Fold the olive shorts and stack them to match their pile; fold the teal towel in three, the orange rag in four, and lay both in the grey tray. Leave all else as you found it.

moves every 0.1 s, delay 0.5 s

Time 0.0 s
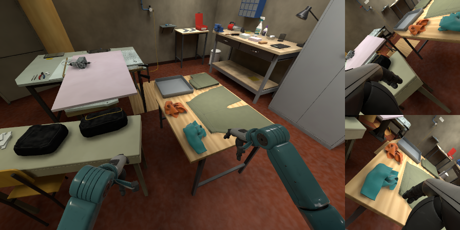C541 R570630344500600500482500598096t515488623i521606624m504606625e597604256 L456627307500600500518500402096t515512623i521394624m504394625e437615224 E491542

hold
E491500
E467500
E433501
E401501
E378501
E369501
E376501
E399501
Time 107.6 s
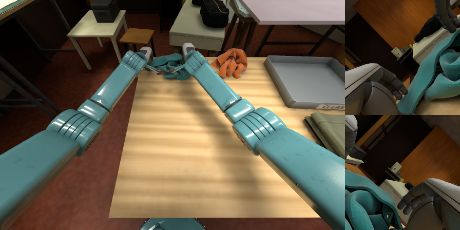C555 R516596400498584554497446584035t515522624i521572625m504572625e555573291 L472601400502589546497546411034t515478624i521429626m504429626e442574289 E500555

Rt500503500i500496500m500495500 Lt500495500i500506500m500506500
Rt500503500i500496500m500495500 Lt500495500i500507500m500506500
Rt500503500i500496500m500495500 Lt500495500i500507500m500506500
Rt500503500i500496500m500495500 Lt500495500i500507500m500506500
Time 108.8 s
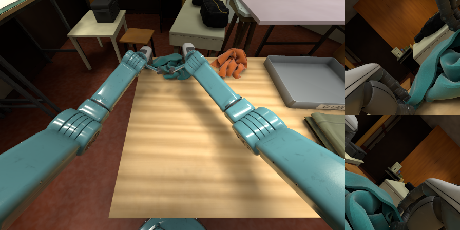C555 R516596401498584554497446584007t516534624i521557625m504554625e555573291 L472601400502589546497547412003t515466626i521448626m504448627e442574289 E500555

Rt500504500i500494499
Rt501511497i499493497m501495497 Lm498512493
Rt502525491i498485494m501490495
Rt504536484i497478489m502486492
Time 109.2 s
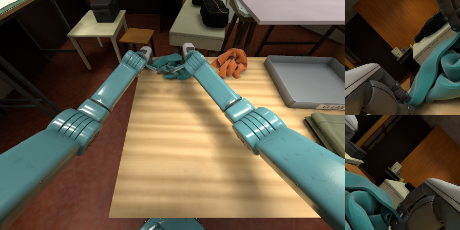C555 R516596401498584554497446584003t515534625i521554626m504550626e555573291 L472601400502589546497547412000t516465625i522451625m505450626e442574289 E500555

R500498500t505538482i498476488m502484491 L500498500500499500500t504463482
R501493499499500500500 L500492499499499500500
R502488497497501500500t504536482 L500485497498499500500
R502482496495501500500 L500479496497500500500
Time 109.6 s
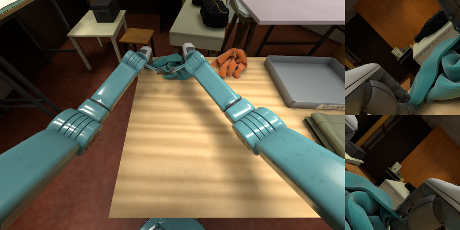C555 R516596401498584554497446584000t515535625i520551626m503551627e555573291 L472601400502589547497547412000t515464625i522451625m503451625e442574289 E500555

R501479495495501500500 L500476496497500500500
R501477495494501500500 L500474496496499500500
R502478495494501500500 L499474496496499500500
R502477496494501500500 L499474496496499500500
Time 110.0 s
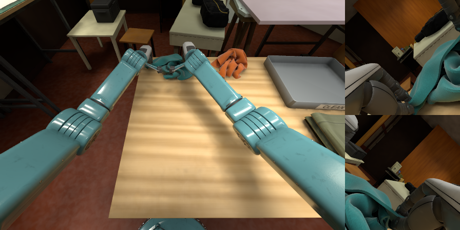C555 R516594400498585552497447585000t516537625i521550626m503550627e556573292 L472598399501589545499545411000t515464625i522451625m502452625e441574289 E500555

R502478496494501500500 L499474496497499501500e497486507
R501477496495500500500 L500474496497499500500
R502478496495500499500e502485507 L499474496497499500500m503509495
R502481497495501500500e501485507 L499478497497499500500
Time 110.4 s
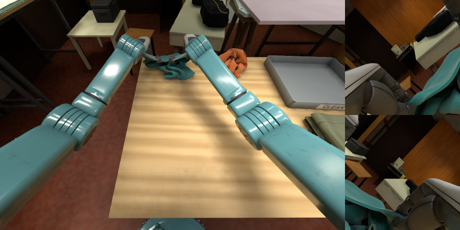C555 R517585398499589546498454589000t516537625i521550626m503550627e556569294 L472588397501591541499541409000t515464625i522451625m502452625e440570291 E500555

R502484498496501500500 L500481498
R501487498497501500500 L500485498498500500500m500510494
R500491498 L500490498
R500496499499500500500 L500495500
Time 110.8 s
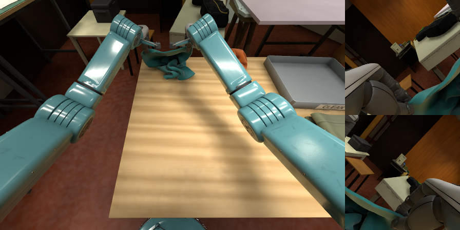C555 R518576396500592539498461592000t516537625i521550626m503550627e556564296 L472577395500593537500537407000t515464625i522451625m503452625e440565294 E500555

L500498500
hold
hold
hold
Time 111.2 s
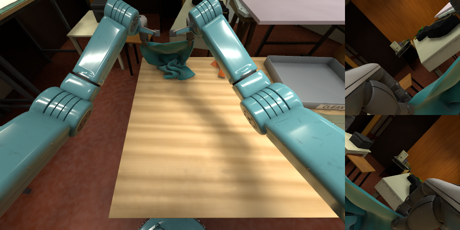C555 R518570395500594535499465594000t516537625i521550626m503550627e556559298 L471570394500594534501534406000t516464625i522451625m506451625e440561295 E500555

hold
hold
hold
hold
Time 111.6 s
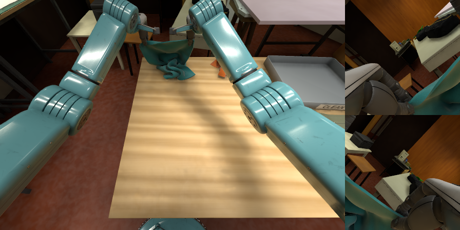C555 R518570395500594534499466594000t516537625i521550626m503550627e556559298 L471570394500594534501534406000t516464625i522451625m506451625e440561296 E500555

hold
hold
hold
hold
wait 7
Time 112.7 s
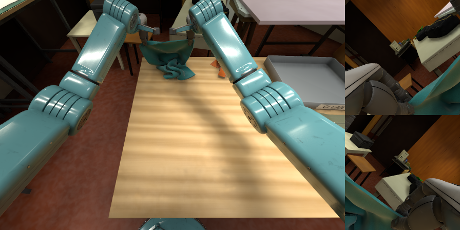C555 R518570395500594534499466594000t516537625i521550626m503550627e556559298 L471570394500594534501534406000t516464625i522451625m506451625e440561296 E500555

hold
hold
hold
hold
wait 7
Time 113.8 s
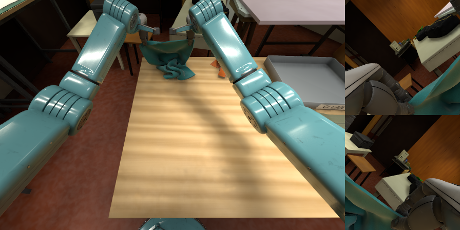C555 R518570395500594534499466594000t516537625i521550626m503550627e556559298 L471570394500594534501534406000t516464625i522451625m506451625e440561296 E500555

hold
hold
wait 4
R501493495 L501494495
R502486488501500500500 L501487488501500500500
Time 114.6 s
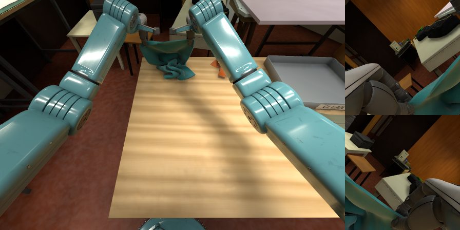C555 R518570395500594534499466594000t516537625i521550626m503550627e556559298 L471570394500594534501534406000t516464625i522451625m506451625e440561296 E500555

R504479482502500500500 L502479482502500500500
R505475478502500500500 L503475478503500500500e488501499
R505473476502500500500e518499500 L503473476e482494501
R505473476502500500500e521495502 L503472476502500500500e480488502
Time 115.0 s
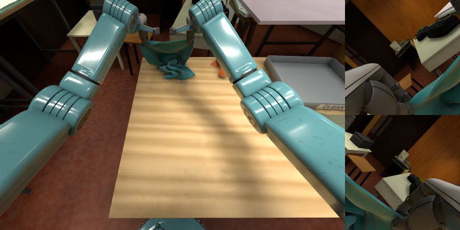C555 R518570394500594534499466594000t516537625i521550626m503550627e556559298 L472570394500594534501534406000t516464625i522451625m506451625e440561295 E500555

R505473476502501500500e522490503 L503472476502500500500e485489502
R505473476502501500500e519489503 L503473476502500500500
R505475478502500500500e517488503 L503475478502500500500
R505478481e515487502 L502478482
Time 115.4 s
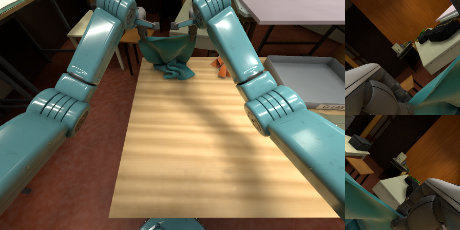C555 R520559385500593538499462593000t516537625i521550626m503550627e562562297 L473559385500593538501538407000t516464625i522451625m506451625e435562295 E500555

R504483486501500500500e510489502 L501483486501500500500
R503487490 L501488489
R502494494 L500494494
hold
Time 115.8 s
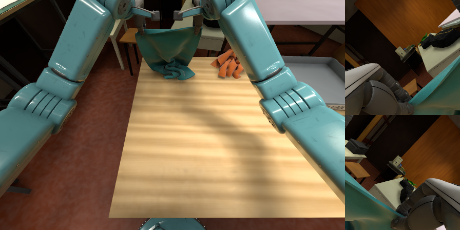C555 R522549377500591541500459591000t516537625i521550626m503550627e570558299 L474549376500591541501541409000t516464625i522451625m506451625e430559295 E500555

R501500500
hold
hold
R501498500 L500498500
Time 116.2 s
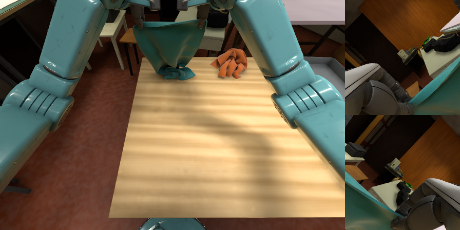C555 R523543371500591542499458591000t516537625i521550626m503550627e573555299 L475543371500591542501542409000t516464625i522451625m506451625e430557296 E500555

R501492500e495496497 L500492500e505496497
R500486500e491491494 L499486499501500500500e508491494
R500480499501500500500e491485492 L499480498e508484492
R500476498e491481492 L499477499e508479492
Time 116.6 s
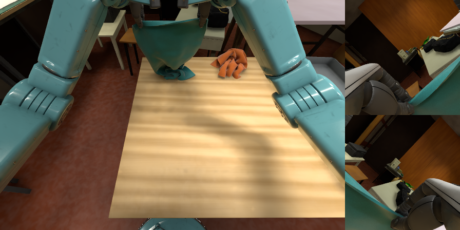C555 R523542371500591542499458591000t516537625i521550626m503550627e573555299 L475543370500591542501542409000t516464625i522451625m506451625e430557296 E500555

R501472500e490477492 L500472500e509475493
R501473500e491476492 L500473500e509475493
R501477500e494477492 L499477500e506477492
R500480500e495478492 L499480500e505478492
